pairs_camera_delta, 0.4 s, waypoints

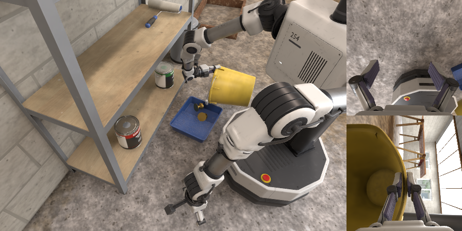R 299 -317 1446, 93 -24 27, 4 -68 -73, 10. L 71 343 792, 0 65 76, -39 -70 60, 96. Camera 1261, 0 -65 -76

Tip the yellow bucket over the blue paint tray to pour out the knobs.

R: position x=+13 y=-32 z=+7 rotation rx=-0.4 ry=+6.1 rz=+16.6 grip=-10 | L: position x=+0 y=+0 z=+0 rotation rx=+0.0 ry=+0.0 rz=+0.1
